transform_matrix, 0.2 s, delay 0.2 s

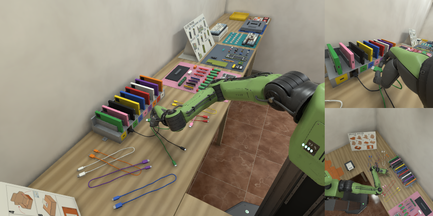R 374 -558 109, 34 -42 -84, -42 -87 26, 4, tips 20 33 107, 19 59 108, 6 45 62, -10 44 55. Base. Camera 638 139 789, -33 -70 -63, -90 44 -2
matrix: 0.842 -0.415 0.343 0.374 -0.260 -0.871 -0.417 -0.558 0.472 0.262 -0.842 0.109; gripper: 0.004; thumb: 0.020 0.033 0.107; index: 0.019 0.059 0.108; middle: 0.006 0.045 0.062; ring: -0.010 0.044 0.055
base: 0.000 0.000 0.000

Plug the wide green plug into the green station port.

matrix: 0.594 -0.750 0.293 0.381 -0.619 -0.658 -0.429 -0.588 0.514 0.073 -0.855 0.064; gripper: 0.000; thumb: 0.020 0.043 0.102; index: 0.020 0.051 0.103; ring: -0.010 0.043 0.056
